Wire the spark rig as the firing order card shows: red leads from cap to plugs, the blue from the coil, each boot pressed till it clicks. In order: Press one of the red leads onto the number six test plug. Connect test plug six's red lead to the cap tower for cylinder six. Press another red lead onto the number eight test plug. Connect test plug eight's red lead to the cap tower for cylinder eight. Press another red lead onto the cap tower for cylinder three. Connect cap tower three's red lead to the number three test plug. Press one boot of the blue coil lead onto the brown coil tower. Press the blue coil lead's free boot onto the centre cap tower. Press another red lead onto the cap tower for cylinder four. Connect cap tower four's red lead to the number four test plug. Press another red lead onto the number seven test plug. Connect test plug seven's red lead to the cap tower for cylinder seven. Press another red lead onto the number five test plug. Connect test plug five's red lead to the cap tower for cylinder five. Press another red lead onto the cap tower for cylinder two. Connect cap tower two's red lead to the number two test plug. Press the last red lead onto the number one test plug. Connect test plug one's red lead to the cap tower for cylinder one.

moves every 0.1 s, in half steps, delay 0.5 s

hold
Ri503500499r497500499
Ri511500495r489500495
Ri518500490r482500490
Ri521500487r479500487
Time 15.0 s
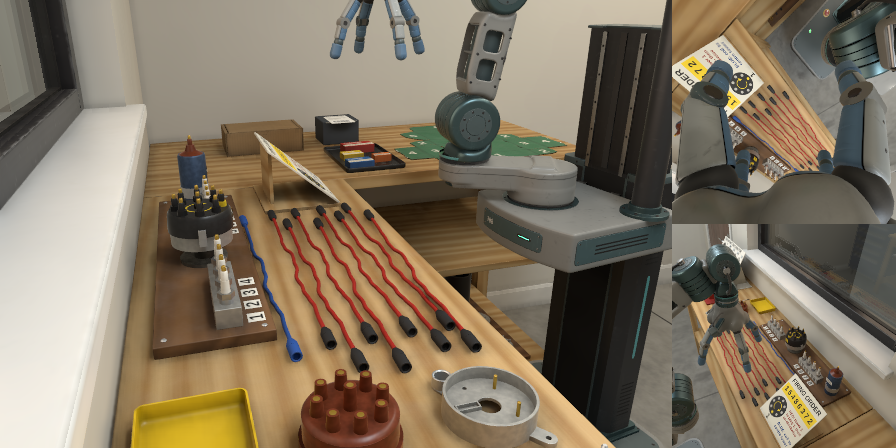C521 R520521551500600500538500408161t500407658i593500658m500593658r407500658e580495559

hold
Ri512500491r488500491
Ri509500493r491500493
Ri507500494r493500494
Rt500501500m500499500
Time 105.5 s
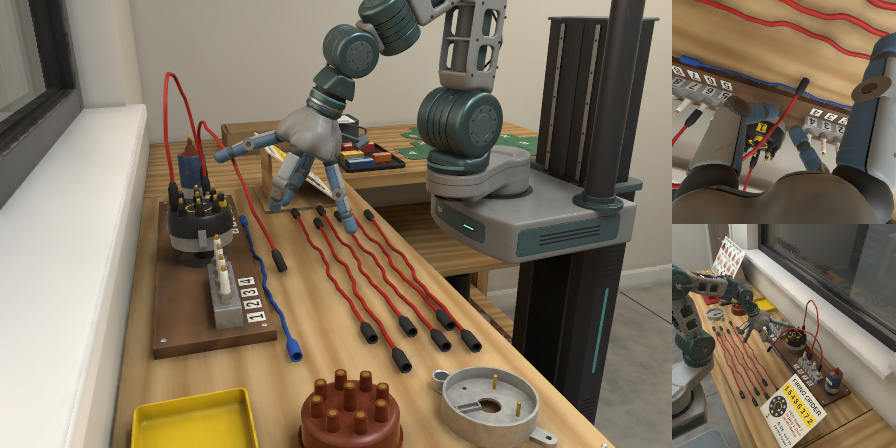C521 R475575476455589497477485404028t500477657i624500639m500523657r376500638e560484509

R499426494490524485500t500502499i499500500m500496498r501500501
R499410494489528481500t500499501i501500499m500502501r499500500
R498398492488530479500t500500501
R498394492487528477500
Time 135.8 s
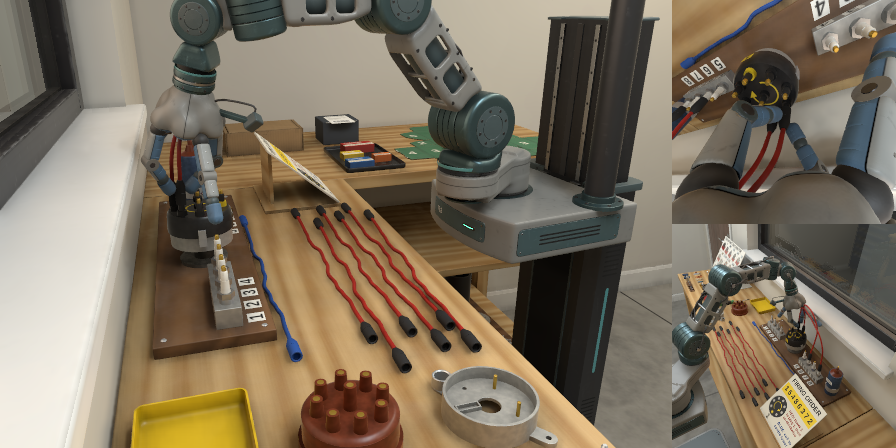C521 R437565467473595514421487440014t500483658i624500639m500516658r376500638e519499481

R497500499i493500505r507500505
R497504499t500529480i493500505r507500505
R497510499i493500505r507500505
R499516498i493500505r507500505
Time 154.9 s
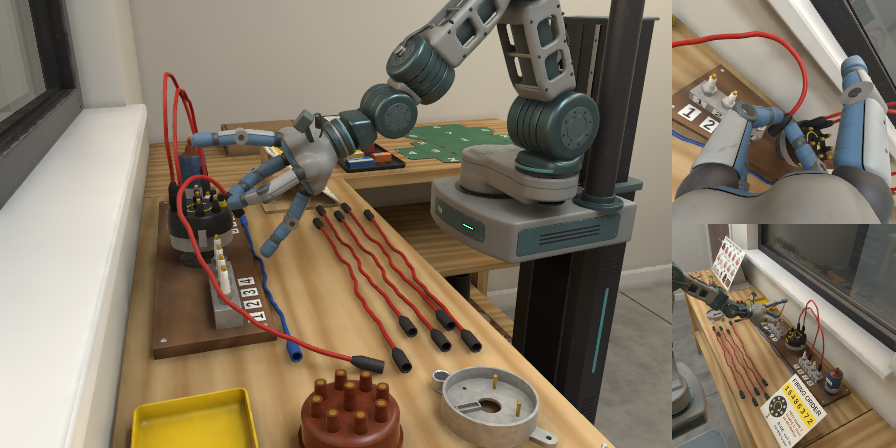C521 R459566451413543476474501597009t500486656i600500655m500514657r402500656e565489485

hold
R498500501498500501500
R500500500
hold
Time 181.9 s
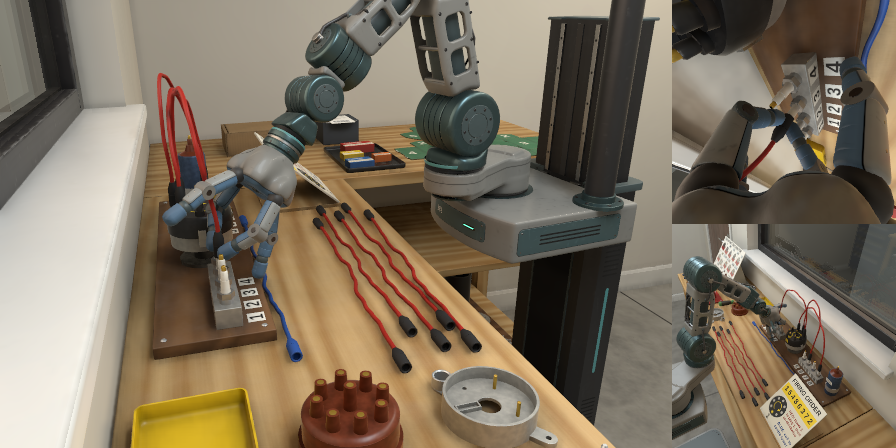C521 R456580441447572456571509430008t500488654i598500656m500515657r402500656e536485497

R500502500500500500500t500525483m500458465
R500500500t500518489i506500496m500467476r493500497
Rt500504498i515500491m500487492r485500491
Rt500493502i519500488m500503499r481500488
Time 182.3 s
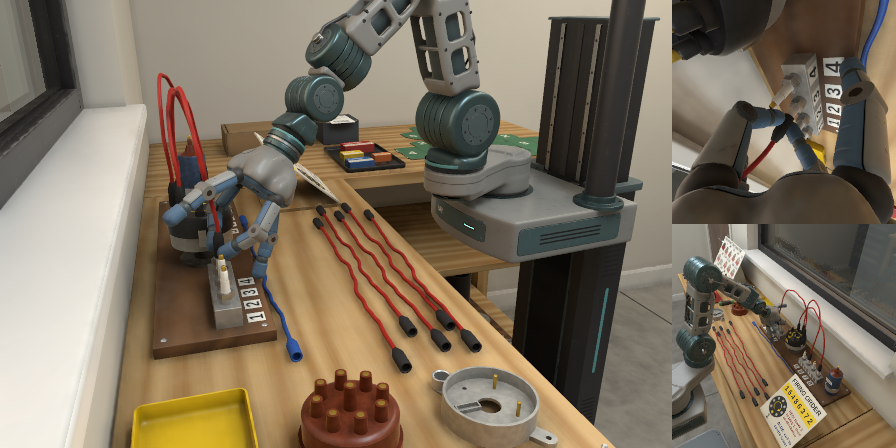C521 R456580441447572456571509430007t500488654i598500656m500515657r402500656e536486497

Rt500492503i519500487m500506501r482500487
Rt500493502i514500490m500506501r484500487
Rm500504501r491500493
Rm500501500
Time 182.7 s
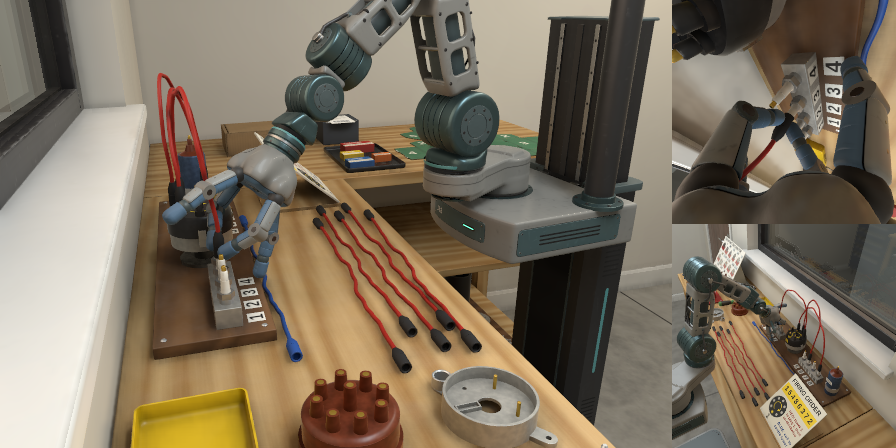C521 R456580441447572456571509430008t500488655i601500654m500515657r399500654e537485498

Rt500500501
Rt500501500
Rr501500501
R500498500502500499500
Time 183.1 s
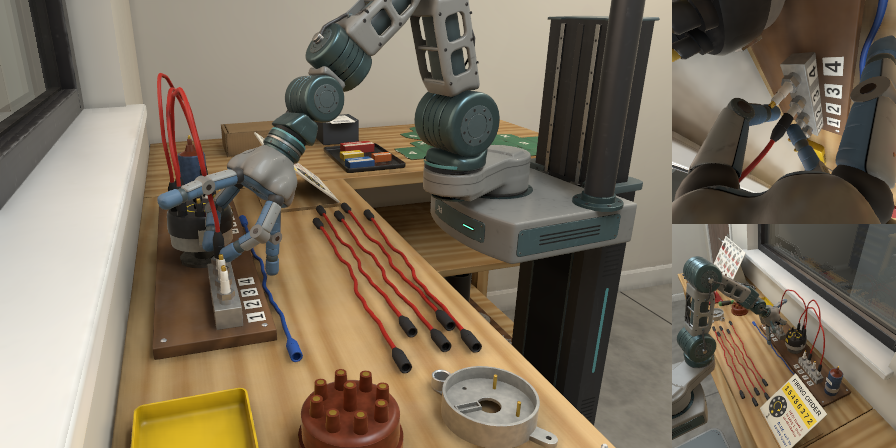C521 R456580441447573456571509430020t500480657i621500641m500519657r380500641e537485498

R503488501506500495500
R506478504511500490500e521496497
R517468516519500484500
R531466532524500480500
R550466554525502477500
R565470571526500476500
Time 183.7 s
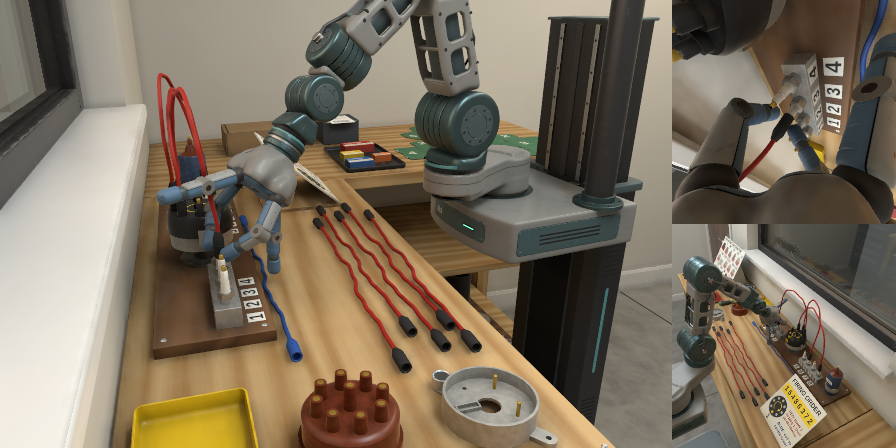C521 R456580442447573456571510430022t500480658i624500638m500521657r376500638e537485498

R576472579524500480500
R577474583520500486500
R575472588520498486500
R571472593519502484500
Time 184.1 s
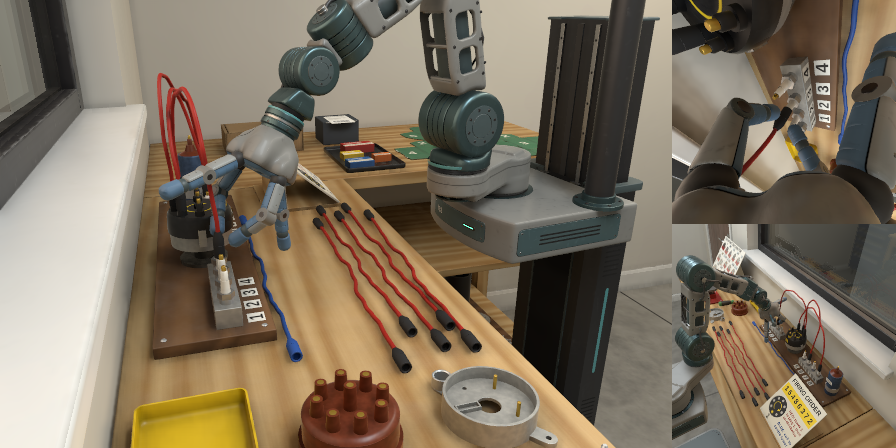C521 R460575445455583466572510431022t500480658i624500638m500521657r376500638e543484499

R541480591510522484500
R512488585503546488500e525506501
R495494573499558489500
R492496557497562493500
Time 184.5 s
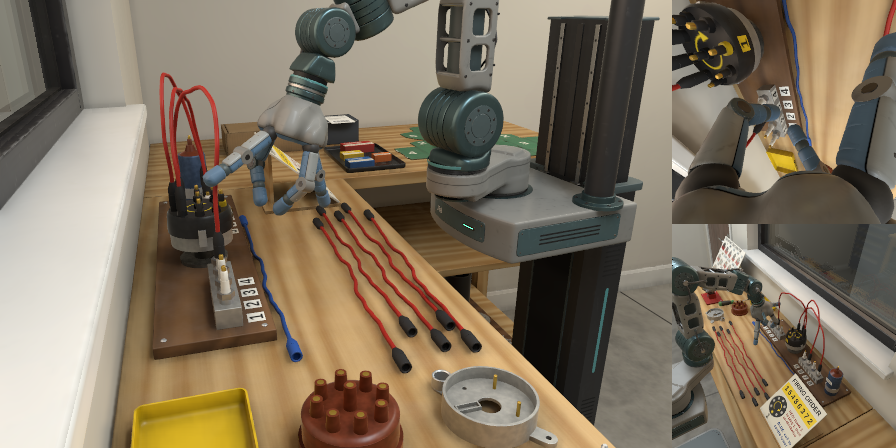C521 R475569461467592480573512433022t500480658i624500638m500521657r376500638e556483506

R488498550495562494500
R486500544495562494500
R482504542496562495500
R481506538495560498500
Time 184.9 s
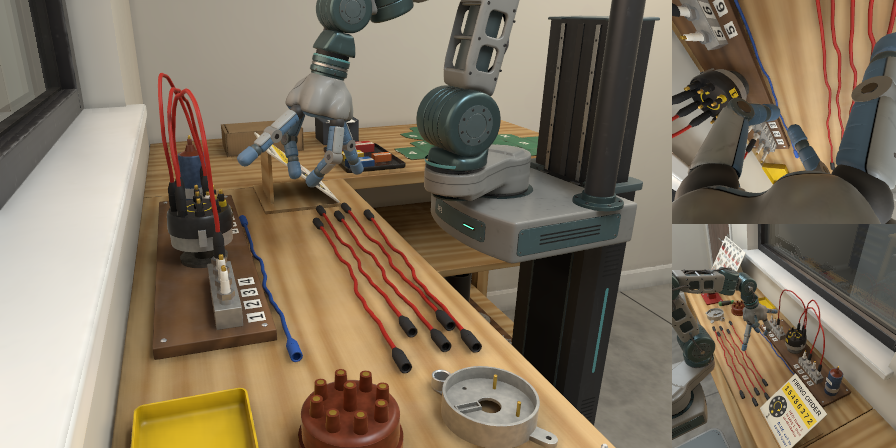C521 R485564480474596491563510423022t500480658i624500638m500521657r376500638e567485511

R477508535495560498500
R473512533495560498500
R470516530495560498500
R469516528496562500500
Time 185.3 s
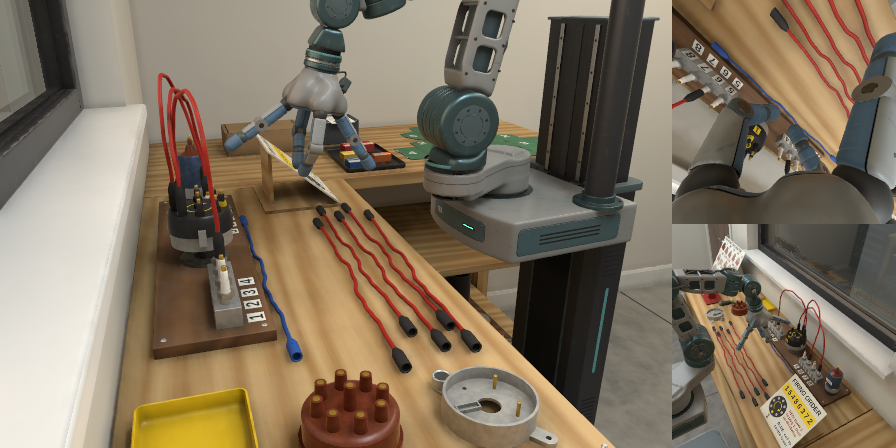C521 R483563490476597498529505404022t500480658i624500638m500521657r376500638e566485509

R464518526497562499500
R459522526497560499500
R452526530497560499500
R448530536498558496500
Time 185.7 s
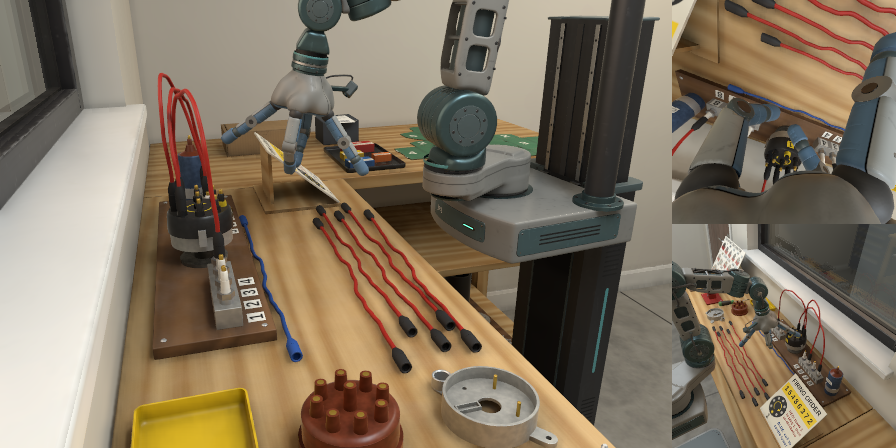C521 R478565499479598504478500402022t500480658i624500638m500521657r376500638e560484508

R444542549499546494500
R443554562499530494500
R457558567498514496500
R473554564
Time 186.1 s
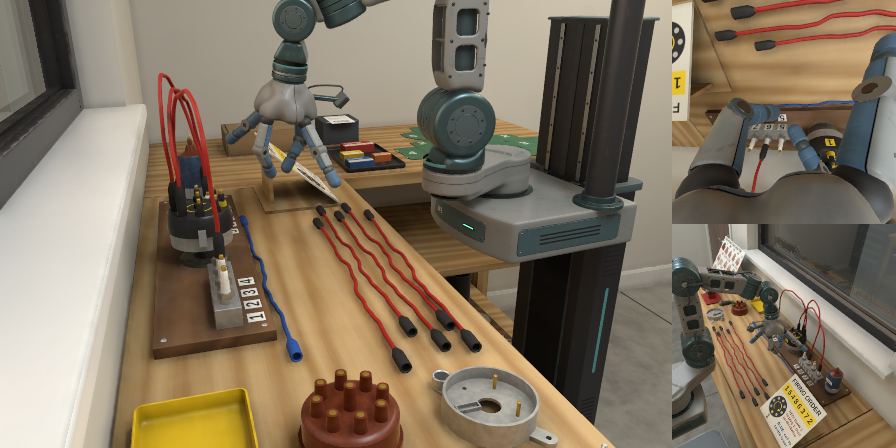C521 R471569505484598510437498422022t500480658i624500638m500521657r376500638e549483506

R485544552
R489532538
R494516520
R499504507501500502500
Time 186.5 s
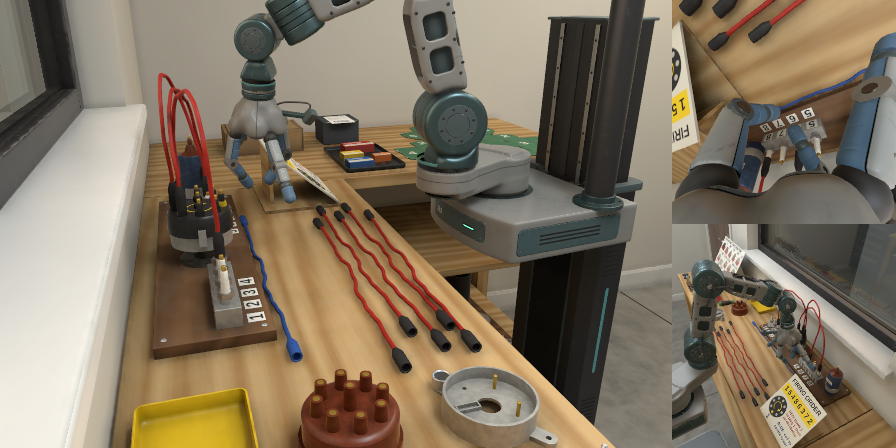C521 R459578516492599513414500448022t500480658i624500638m500521657r376500638e530486507

hold
hold
R497514499
R497528499
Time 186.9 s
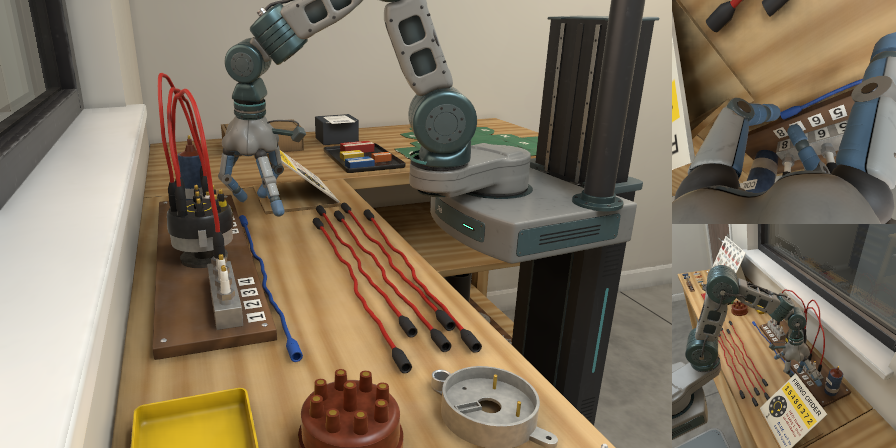C521 R455588527493599513414501450022t500480658i624500638m500521657r376500638e521488513

R497534499
R497532499
R499524498
R500516500
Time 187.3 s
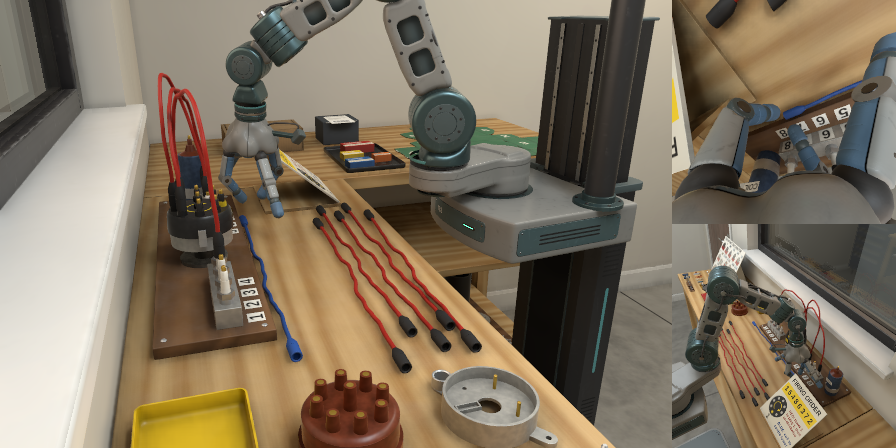C521 R455589528492599513414500450022t500480658i624500638m500521657r376500638e521488513

R500508500501498502500
hold
hold
R505502502
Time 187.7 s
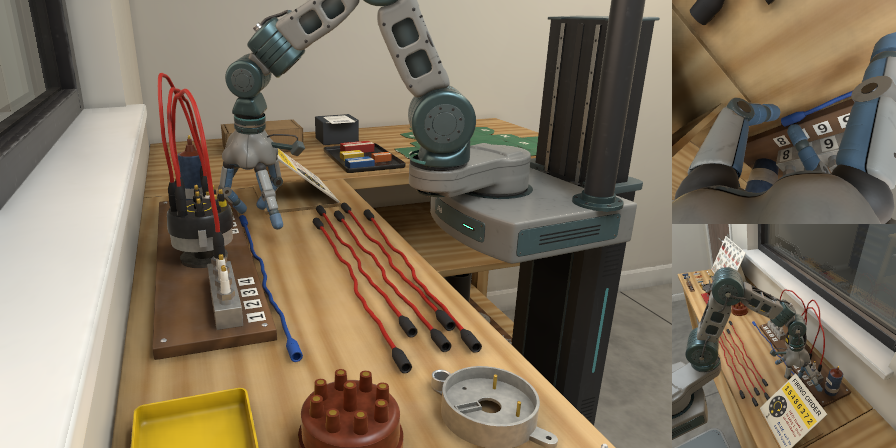C521 R454595528493599513414500450022t500480658i624500638m500521657r376500638e517490513

R510502502
R515504504m500500501
R515504504
R515502504
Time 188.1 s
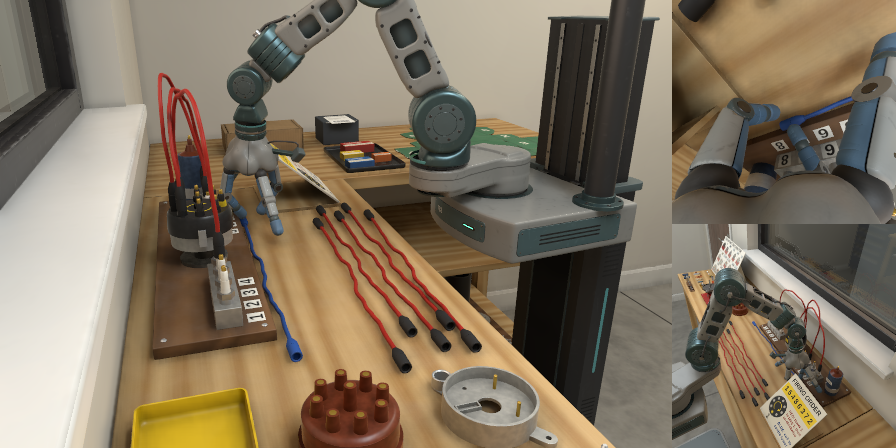C521 R454597528492599514414500449022t500480658i624500638m500520657r376500638e517490513

R515502504m500502501
R513504505m500501500
R512502506
R508494503
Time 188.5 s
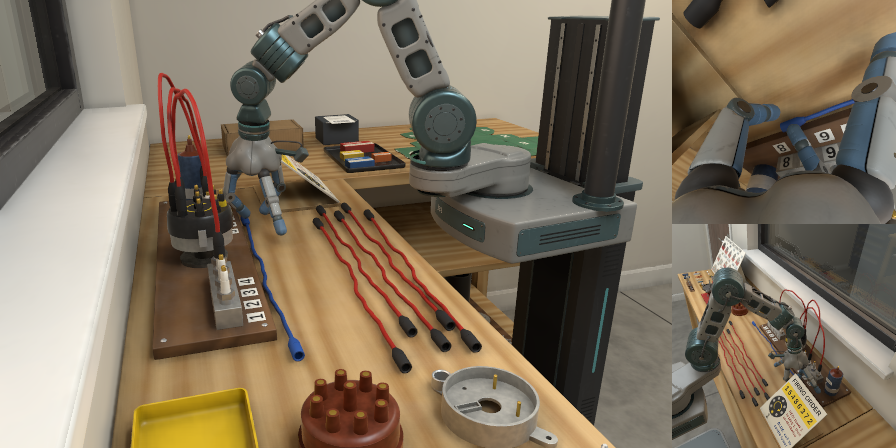C521 R456597528492599514414500449020t500480658i624500638m500519657r376500638e518489513

R503486501
R489480496
R478478495
R474484492
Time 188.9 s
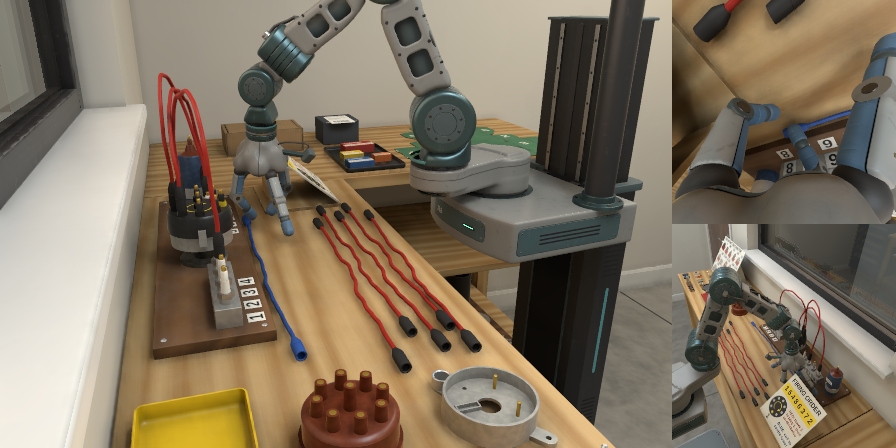C521 R459598529492599514414500449022t500480658i624500638m500520658r376500638e520489513

R477492493
R484498494
hold
hold
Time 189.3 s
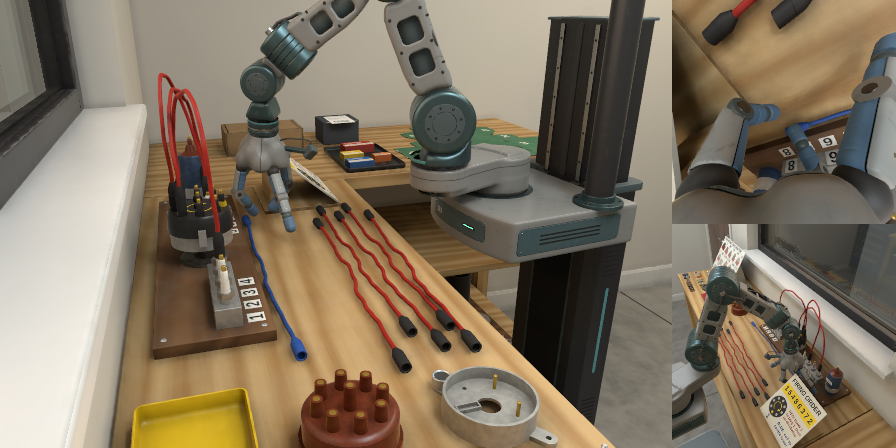C521 R459596529492599514414500449022t500480658i624500638m500520658r376500638e521488513

hold
R501504502
R501510502500502500500
R501514502
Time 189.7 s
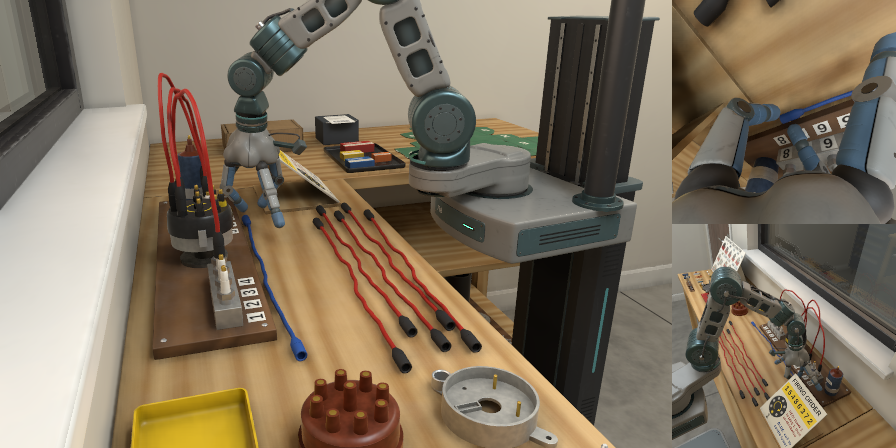C521 R454593528492599514414500449022t500480658i624500638m500520658r376500638e519489513

R500516500
R500514500
R503510501
R507506501499500498500
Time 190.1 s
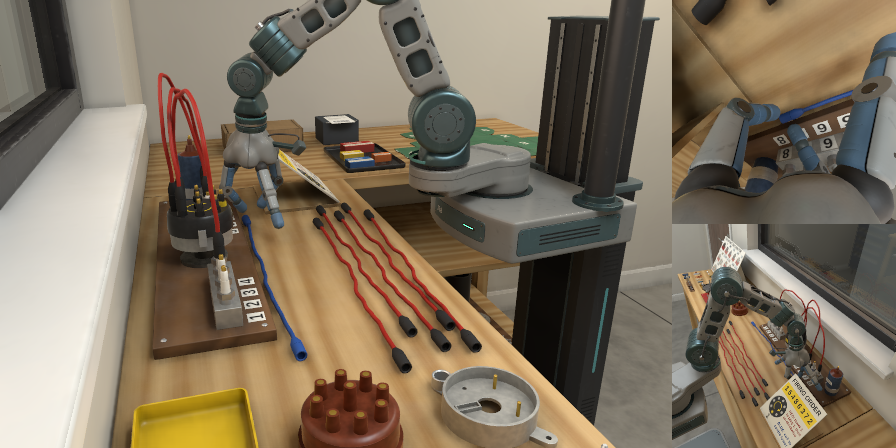C521 R454594528492599514414500449022t500480658i624500638m500520658r376500638e519489513

R510502502500500496500e502504495
R513502505502498495500m500499500
R515502504502498495500
R518504505501498493500
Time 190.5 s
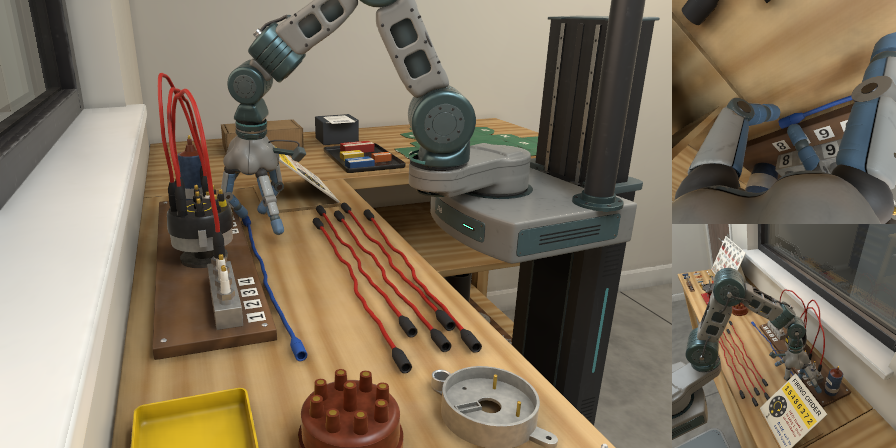C521 R454597528492599514414500450022t500480658i624500638m500520658r376500638e517490513

R515504504501500493500
R513504505502500495500
R513502505502498495500
R512502503502498495500
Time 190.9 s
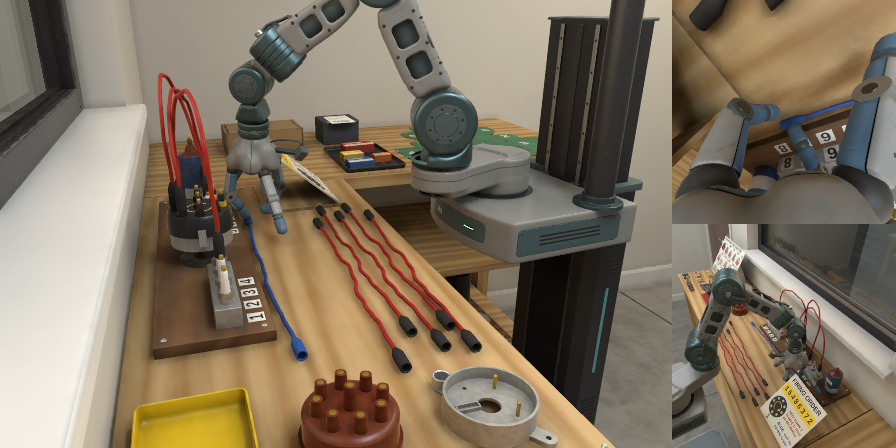C521 R456597528494599514414502449022t500480658i624500638m500520657r376500638e518490513

R512502503502500495500
R512502503502500495500
R511500504
R508492503501500497500
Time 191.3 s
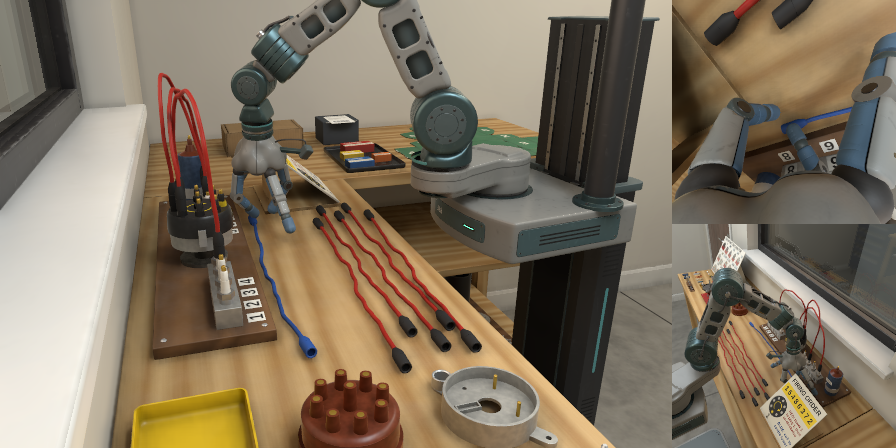C521 R460597529498599515414506449020t500480658i624500638m500518657r376500638e518490513

R503482501
R490476498
R478474495
R467482491
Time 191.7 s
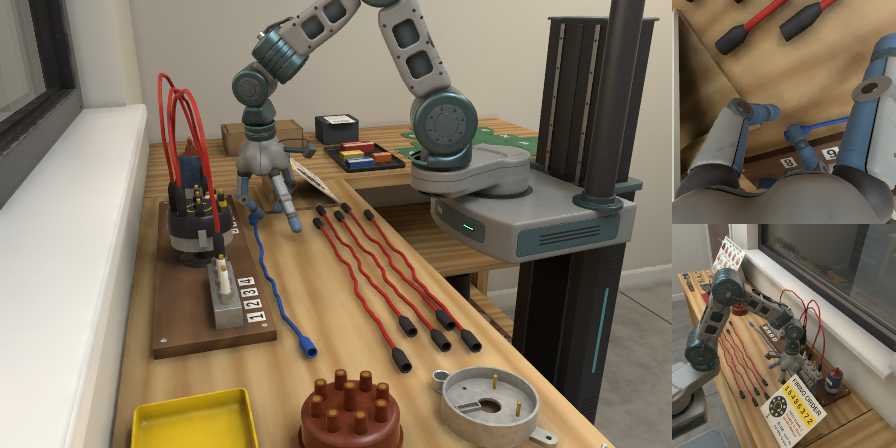C521 R462598530501599516415509448021t500480658i624500638m500519658r376500638e518490513

R466494490
R478500495
hold
R500500500
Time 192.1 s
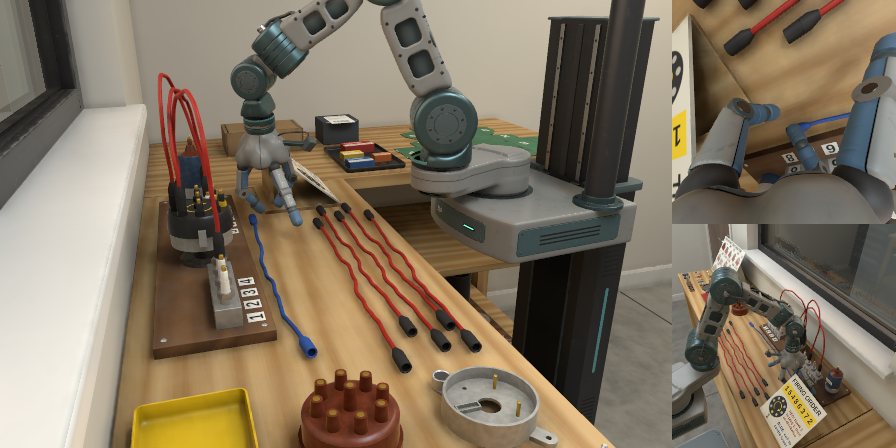C521 R462594530502599516415510448021t500480658i624500638m500519658r376500638e519489512

hold
R499502498498500501500
R498506496491508500500
R497514495483516501500
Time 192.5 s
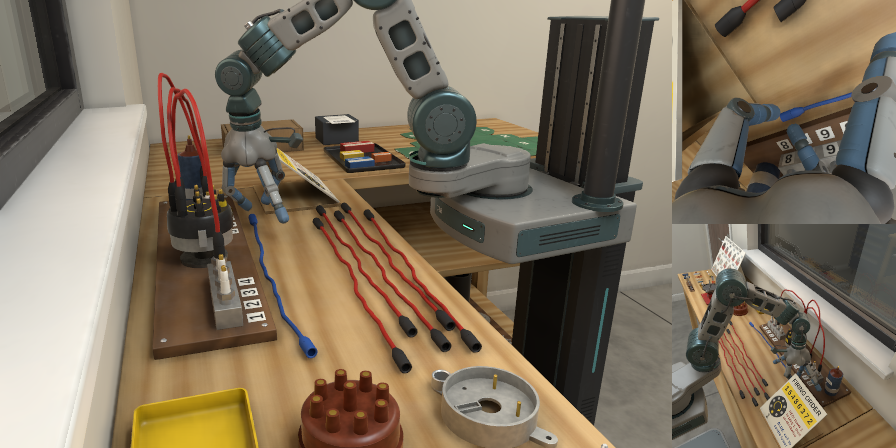C521 R456592529502599516415511449021t500480658i624500638m500519658r376500638e516491512

R497522493485514501500
R498526492488508499500
R499522494
R500516500
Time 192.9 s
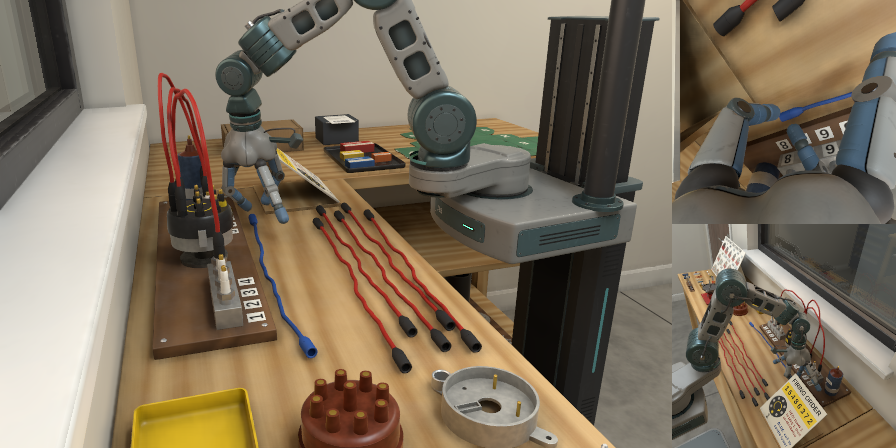C521 R456593528502599515415510449021t500480658i624500638m500519658r376500638e516491512

R505508502
R510502502
R512500503
R513500505
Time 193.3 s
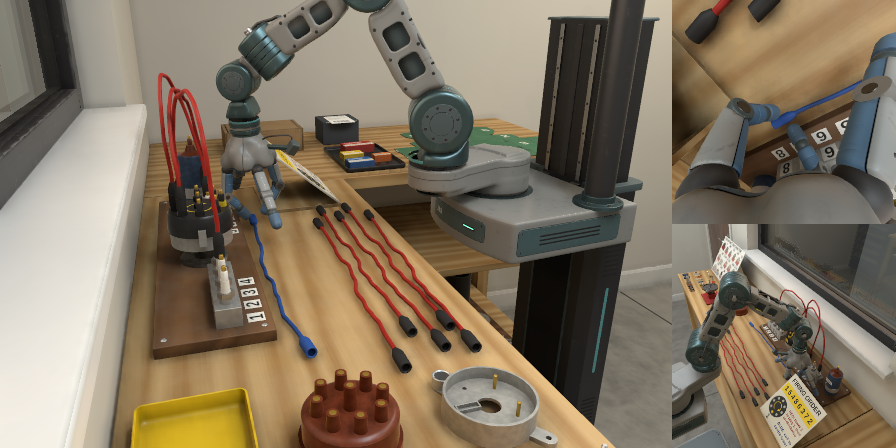C521 R456597526503600505411505456021t500480658i624500638m500519658r376500638e513492515

R512500503
R510500502
hold
R498500501
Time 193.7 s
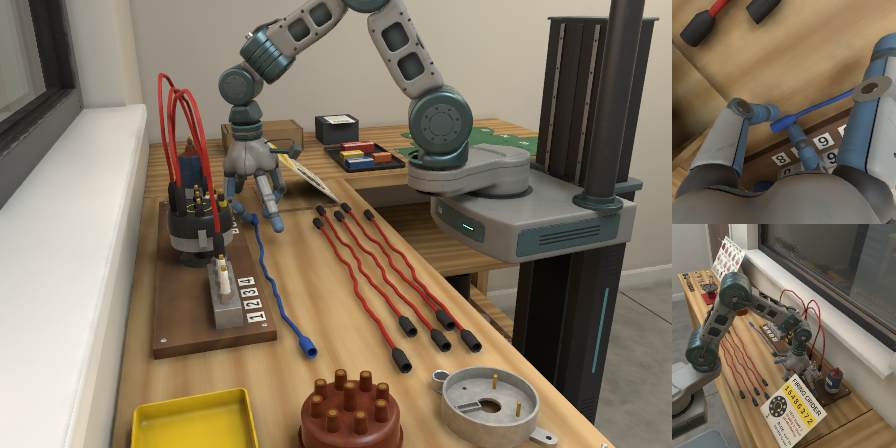C521 R457599527503600505411505456021t500480658i624500638m500520658r376500638e513492516

hold
hold
hold
R497506499500502500500
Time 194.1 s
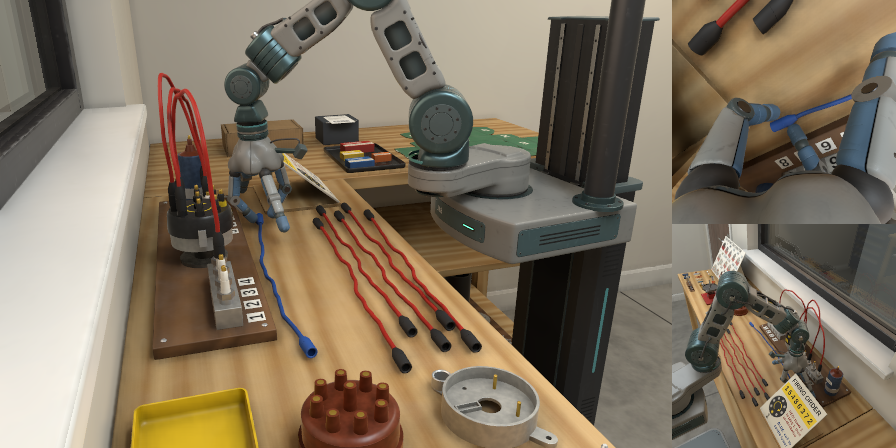C521 R459599527503600505411505455021t500480658i624500638m500520658r376500638e514491516

R497510499
R497512499
R497512499
hold
R500506500499502498500m500502501
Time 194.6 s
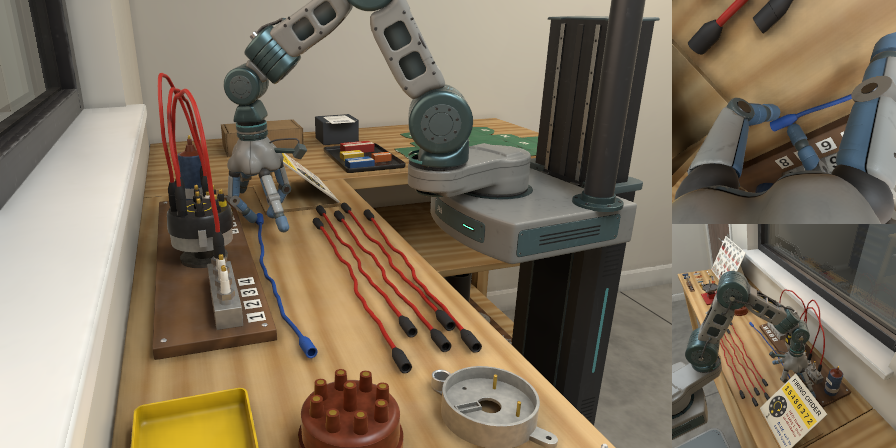C521 R459599527503600505411505455021t500480658i624500638m500520658r376500638e514491516

Rt500505500m500498501
Rm500498501
Rt500505500m500498501
Rt500501499m500501500
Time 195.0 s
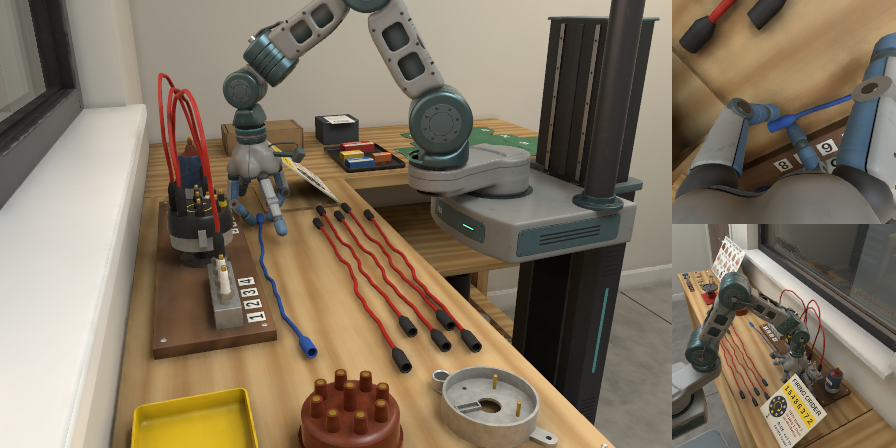C521 R458601527503600505410505456020t500480658i624500638m500518657r376500638e513492516

Rt500505497i499500501m500493497r501500501
Rt500510494i496500504m500485492r504500504
Rt500513493i493500506m500480489r507500506
Ri493500506m500482490r507500506
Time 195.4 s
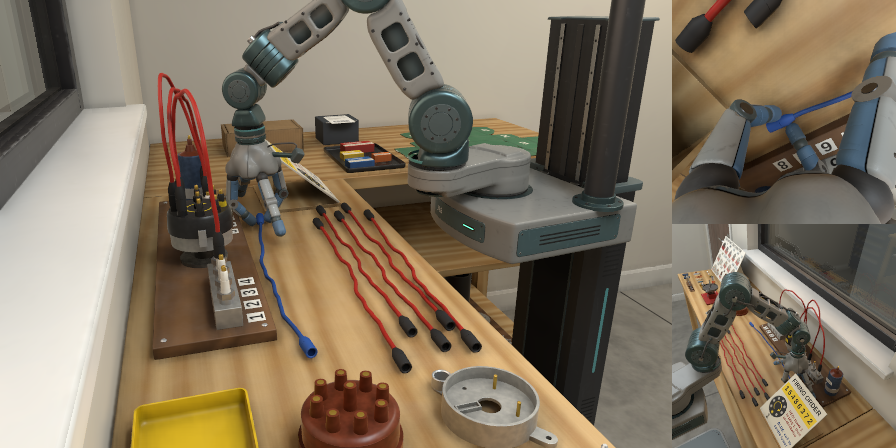C521 R458601527503600504410504457015t500483658i624500638m500516657r376500638e512492516

Ri493500505r507500505
Ri493500505r507500505
Ri493500505r507500505
Ri493500505r507500505
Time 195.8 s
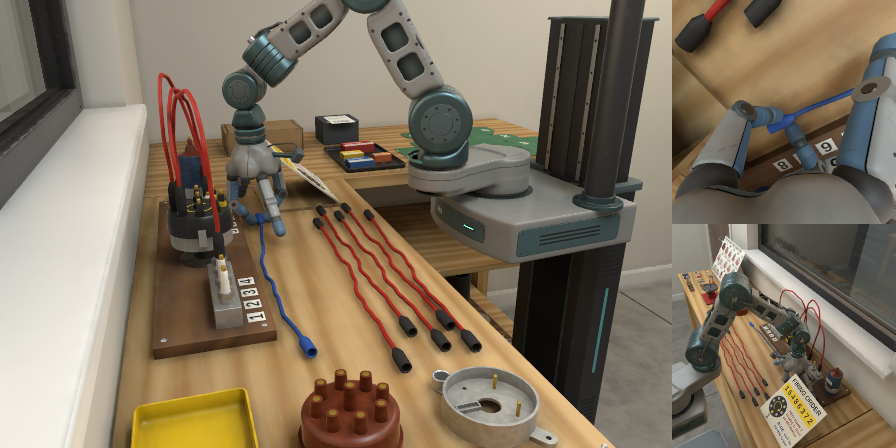C521 R458601527503600504410504457012t500485657i623500639m500516656r377500639e512492516

Ri493500505r507500505
Re493494514
Re492490521
Ri501500499r499500499e493492523
